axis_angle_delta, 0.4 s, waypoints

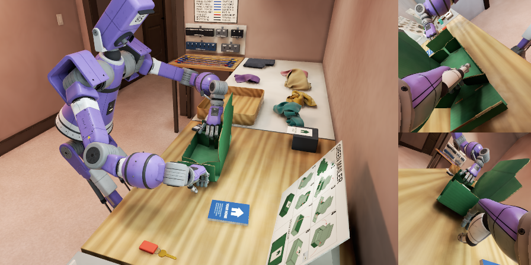R 552 -229 24, 12 26 -96, 9 96 27, 16, tips 15 32 124, 21 62 125, 4 63 125, -12 63 122. L 500 144 61, 0 23 -97, -8 97 23, 0, tips 64 -96 80, 23 -81 105, 5 -84 111, -13 -78 106. Base. Camera 843 -1032 701, -29 84 -46, 94 33 -1

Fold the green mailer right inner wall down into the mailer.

right position: -0.1 3.2 1.7; rotation: 0.99 -0.07 0.12 10.8; gripper: 1.6; thumb: 0.0 0.0 0.0; index: 0.0 0.0 0.0; middle: 0.0 0.0 0.0
left position: -0.1 0.5 -1.0; rotation: 0.85 0.49 0.19 2.3; thumb: 0.0 0.0 0.0; index: 0.1 0.0 0.1; middle: 0.0 0.0 0.0; ring: -0.1 0.0 0.1
